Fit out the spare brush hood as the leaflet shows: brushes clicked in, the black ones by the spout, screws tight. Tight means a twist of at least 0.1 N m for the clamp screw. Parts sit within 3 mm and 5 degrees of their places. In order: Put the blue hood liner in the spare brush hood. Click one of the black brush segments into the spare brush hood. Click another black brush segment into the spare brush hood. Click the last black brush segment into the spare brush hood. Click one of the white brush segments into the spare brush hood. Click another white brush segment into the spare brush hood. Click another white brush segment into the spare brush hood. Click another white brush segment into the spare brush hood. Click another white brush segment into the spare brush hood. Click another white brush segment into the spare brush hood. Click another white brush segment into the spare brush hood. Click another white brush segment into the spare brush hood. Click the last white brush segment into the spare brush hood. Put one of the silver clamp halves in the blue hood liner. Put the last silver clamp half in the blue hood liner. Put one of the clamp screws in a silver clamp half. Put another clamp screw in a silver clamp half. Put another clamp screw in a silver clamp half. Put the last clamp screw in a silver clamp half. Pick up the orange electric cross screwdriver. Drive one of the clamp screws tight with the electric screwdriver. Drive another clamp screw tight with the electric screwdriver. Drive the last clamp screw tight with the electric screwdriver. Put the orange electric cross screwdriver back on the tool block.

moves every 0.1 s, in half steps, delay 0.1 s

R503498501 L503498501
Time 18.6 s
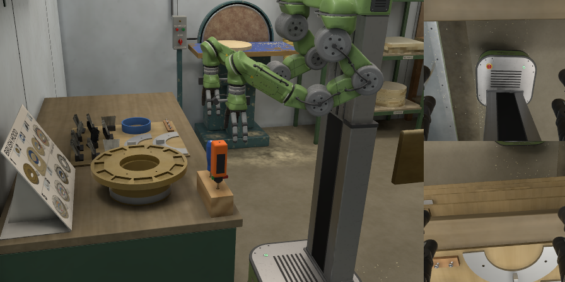C522 R505649714500600500518500402126t518426647i518574647m482574647r482426647e575614727 L527649643500600500482500598126t518574647i518426647m482426647r482574647e599614632

R496498502500498500500 L505504498
R489496505500496500500 L510514493500498496500
R473494512500490500500 L518532486502496490500
R453492521500484500500 L526550480502496486500
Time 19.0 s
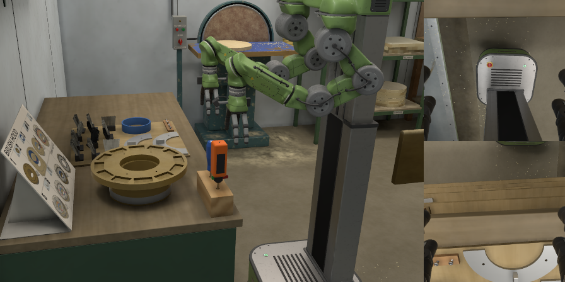C522 R503648715500600500521500402126t518426647i518574647m482574647r482426647e574613726 L529651642502600501481500598126t518574647i518426647m482426647r482574647e599615632

R432498530501478502500 L540572471503494481500
R414504538501472502500 L550590465503490477500
R407514542501468502500 L561600464502488475500e528524499
R405524542499468503500e453502503 L569604467500486476500e535522500
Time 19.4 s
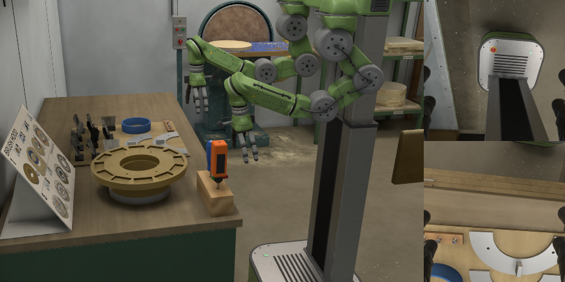C522 R487649722501600500538500407126t518426647i518574647m482574647r482426647e561611726 L538668635517599504475501597126t518574647i518426647m482426647r482574647e602620632

R416528538500472504500e431496511 L577604472499486478500e520512500
R431526531501476502500 L583602474498484481500
R451522522502482504500 L586602477497484484500
R472518515500490504500 L584602478497484484500
